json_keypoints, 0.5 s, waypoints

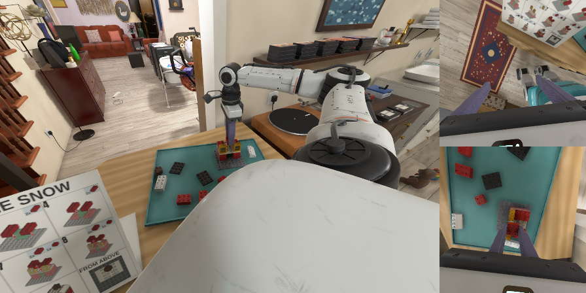R 341 -563 120, -2 -2 -100, 66 -75 0, 30. L 268 258 383, 0 0 -100, 0 -100 0, 128. Base. Head -60 40. Camera 111 -74 533, 38 -66 -65, -87 -50 0
{"right": {"points": [344.3, -560.1, 239.9, 324.7, -543.8, 120.0, 358.0, -581.4, 120.0]}, "left": {"points": [268.0, 258.3, 502.5, 268.1, 184.3, 382.5, 268.1, 332.3, 382.5]}, "base": [0.0, 0.0, 0.000], "head": [-1.051, 0.701]}

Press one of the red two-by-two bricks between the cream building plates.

{"right": {"points": [354.4, -551.5, 234.4, 330.9, -545.4, 115.2, 357.6, -575.5, 115.2]}, "left": {"points": [268.5, 258.7, 502.0, 268.5, 184.7, 382.0, 268.5, 332.7, 382.0]}, "base": [-0.2, 0.0, 0.000], "head": [-1.049, 0.701]}
